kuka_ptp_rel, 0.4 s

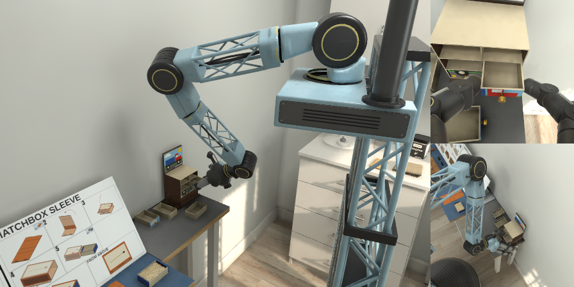R joints -8 99 -20 118 12 -83 119, 543 -204 888, 77 -28 -58, -31 -95 6, 50, tips 0 -38 176, 30 100 174, 0 36 178, -30 100 173. Torso joints 893. Camera 35 1046 1653, 31 -86 -40, -94 -34 1

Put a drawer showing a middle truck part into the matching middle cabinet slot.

PTP_REL {A1 -0.01, A2 -0.34, A3 -0.28, A4 -0.50, A5 -0.23, A6 0.85, A7 0.04}
GRIP(52.7)
SET_thumb({thumb_x 0.0, thumb_y -5.7, thumb_z 0.9})
SET_middle({middle_x 0.0, middle_y 7.5, middle_z 1.3})
